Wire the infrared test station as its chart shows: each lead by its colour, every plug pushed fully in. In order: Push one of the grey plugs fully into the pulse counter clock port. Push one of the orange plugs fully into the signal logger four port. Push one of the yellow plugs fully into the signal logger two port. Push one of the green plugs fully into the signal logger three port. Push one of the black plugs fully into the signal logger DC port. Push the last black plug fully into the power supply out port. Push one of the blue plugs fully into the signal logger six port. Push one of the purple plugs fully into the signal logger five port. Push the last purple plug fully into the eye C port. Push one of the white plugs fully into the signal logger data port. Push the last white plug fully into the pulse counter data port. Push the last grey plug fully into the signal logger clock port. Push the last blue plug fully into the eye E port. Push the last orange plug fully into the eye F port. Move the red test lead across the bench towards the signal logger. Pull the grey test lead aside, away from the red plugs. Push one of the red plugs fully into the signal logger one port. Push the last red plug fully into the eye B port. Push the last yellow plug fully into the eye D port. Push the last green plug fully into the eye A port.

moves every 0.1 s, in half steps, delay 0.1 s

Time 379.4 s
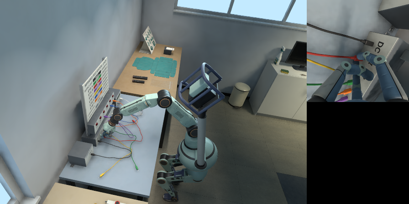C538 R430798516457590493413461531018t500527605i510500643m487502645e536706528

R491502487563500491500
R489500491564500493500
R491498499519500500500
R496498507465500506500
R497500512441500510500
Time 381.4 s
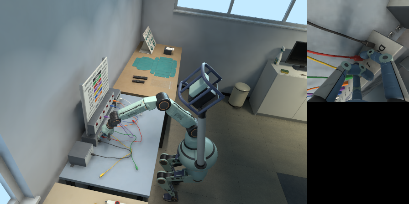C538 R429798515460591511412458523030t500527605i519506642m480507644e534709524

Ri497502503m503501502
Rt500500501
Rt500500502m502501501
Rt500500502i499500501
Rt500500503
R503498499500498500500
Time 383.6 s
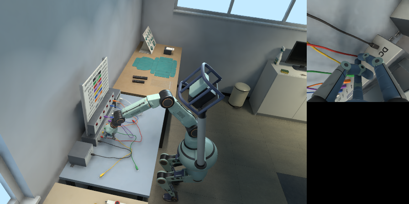C538 R436795514459591507410458515014t500527608i507504647m492504647e539703525

Rt500499497
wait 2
R497506501
R494510501t500500501
R492508502
R492502502t500501502
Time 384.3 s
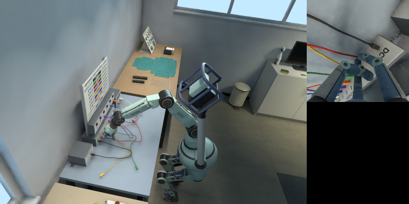C538 R435797514459591507410458515013t500526605i507504647m492504647e538704525

R489498502i500500499
R484498502i499502499m502501500
R482498503t500500498i499505499m502504501
R483498504i499510501m503510502
R484500502i498515502m502515503
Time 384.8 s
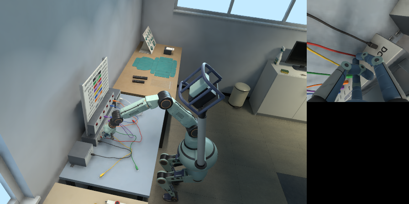C538 R433796515459591507410459515012t500527606i508498644m493498645e537706525

Ri500516504m500517504
R487502501i500517504m497518504
hold
hold
R506502499
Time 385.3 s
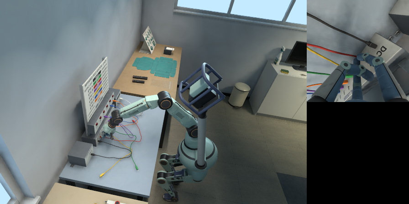C538 R432796515460591507410459515012t500527605i507502645m492501646e536706525

R518496497t500500503i500504503m502505501
R507472507i501502502m503503499
R492450516t500500499i500494500m504495497
R491462513i499496499m501496499
hold
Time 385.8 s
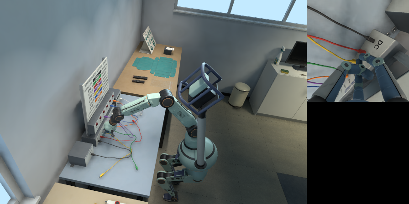C538 R433789517459591507410458515015t500527606i508506648m494506647e539703526

Ri499499498
Rm500499500
Rt500500501i508505500m492504500
Rt500500502i507505500
Rt500500502i507505499
Rt500500503i508505500m492505500
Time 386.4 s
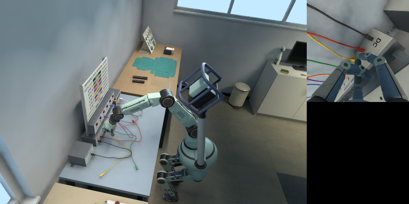C538 R433789517459591507410458515020t500527605i512507647m489507647e540703526

Rt500500501i506503500
Rt500500499
Rt500500497
hold
Rm499500500
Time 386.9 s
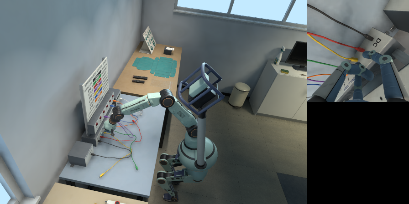C538 R433789517459591507410458515032t500527605i519511647m481511647e540703526

hold
Rt500500501
hold
Rt500500502
R504498500t500500502
R521486504t500500502
R541470510498502499500
R562454526498510492500
R573446542496518481500
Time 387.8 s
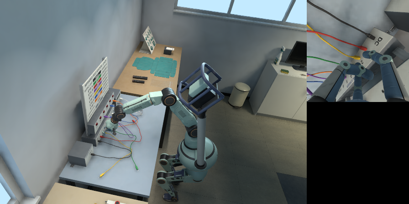C538 R438786518459591507411458516032t500527608i519511647m480511647e544699527

R575446553493526474500
R572452563493530474500
R571462571492534476500
R572472577494538480500
R569486582496540488500
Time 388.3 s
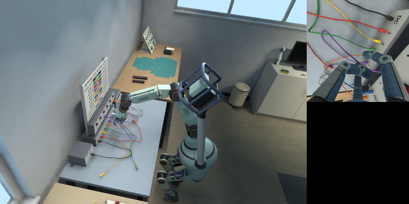C538 R459773533479597508411478540032t500527608i520511647m480511647e556691532

R568500586500542496500
R562518585507542504500
R557534584514540511500
R551552580520538517500
R542562572523534520500
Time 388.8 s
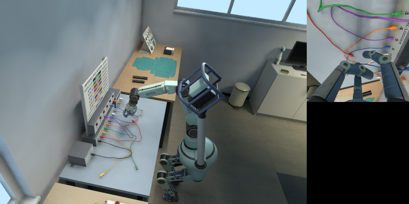C538 R477775556484597517432476570032t500527608i520511647m480511647e568685536

R530568557521526516500
R521566542517518511500
R511554524510510506500
R505536510
R501518506
